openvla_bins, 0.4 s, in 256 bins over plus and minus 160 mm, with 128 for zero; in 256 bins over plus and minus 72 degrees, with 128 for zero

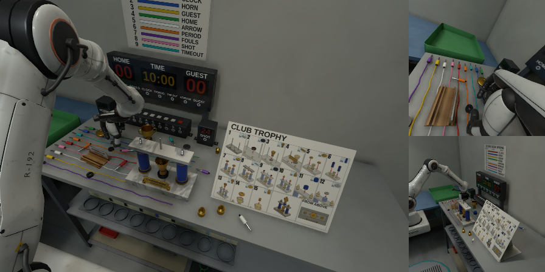R -429 28 863, -20 84 51, -70 -48 52, 19, tips 24 38 155, 24 94 157, 9 62 106, -14 57 94, -30 56 85. Base. Camera 634, 8 -78 -62

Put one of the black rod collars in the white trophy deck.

122 156 146 128 128 128 35 128 128 128 128 128 128 128 128 128 128 128 128 128 128 128 128 128 128
